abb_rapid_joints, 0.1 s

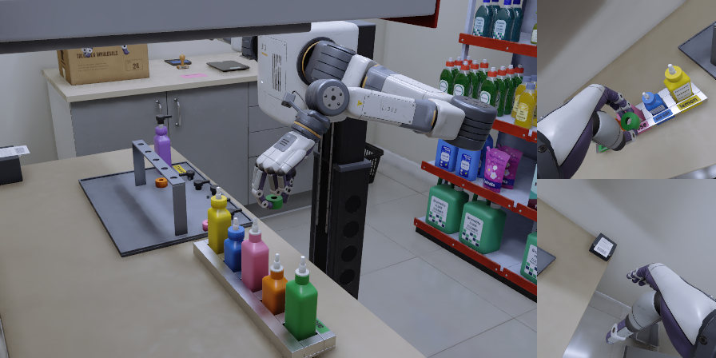R joints 93 84 -66 109 -96 82 -156, 491 -434 325, 0 0 -100, 100 0 0, 96, tips 15 -12 123, 21 106 124, 4 106 125, -13 107 122, -28 104 102. L joints 114 118 -104 132 73 -68 23, 351 468 180, 0 -1 -100, -99 -12 0, 24, tips 15 -26 124, 24 -65 126, 6 -64 125, -10 -43 56, -22 -41 51. Torso joints 749. Base. Camera 792 1346 640, -40 -83 -39, -90 43 1
T_ROB_R: MoveAbsJ [93.4,84.3,-66.4,108.8,-96.2,81.7,-155.7], vmax, fine, tool0;
T_ROB_R: g_MoveTo 96.0;
T_ROB_R: Set_thumb [15.0,-12.0,123.1];
T_ROB_R: Set_index [21.1,105.6,124.2];
T_ROB_R: Set_middle [4.0,106.3,125.3];
T_ROB_R: Set_ring [-12.5,106.7,121.6];
T_ROB_R: Set_little [-28.1,104.4,102.2];
T_ROB_L: MoveAbsJ [114.0,118.5,-104.1,132.4,72.9,-68.5,23.3], vmax, fine, tool0;
T_ROB_L: g_MoveTo 23.7;
T_ROB_L: Set_thumb [15.1,-26.0,124.2];
T_ROB_L: Set_index [24.0,-65.2,125.8];
T_ROB_L: Set_middle [6.3,-64.2,124.9];
T_ROB_L: Set_ring [-10.3,-43.3,56.0];
T_ROB_L: Set_little [-21.9,-41.5,51.1];
Set_torso [748.6];
Set_base [0.0,0.0,0.0];

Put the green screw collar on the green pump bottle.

T_ROB_R: MoveAbsJ [93.5,84.2,-66.3,108.7,-96.2,81.9,-155.7], vmax, fine, tool0;
T_ROB_R: Set_thumb [14.9,-12.0,123.1];
T_ROB_L: MoveAbsJ [114.2,116.7,-103.2,130.1,64.6,-74.3,39.0], vmax, fine, tool0;
T_ROB_L: g_MoveTo 8.7;
T_ROB_L: Set_thumb [17.1,-47.0,118.1];
T_ROB_L: Set_index [22.0,-52.7,122.1];
T_ROB_L: Set_middle [6.0,-55.6,121.2];
T_ROB_L: Set_ring [-10.8,-43.7,55.3];
T_ROB_L: Set_little [-21.1,-40.6,51.9];
Set_torso [747.6];
Set_base [0.0,0.1,0.0];
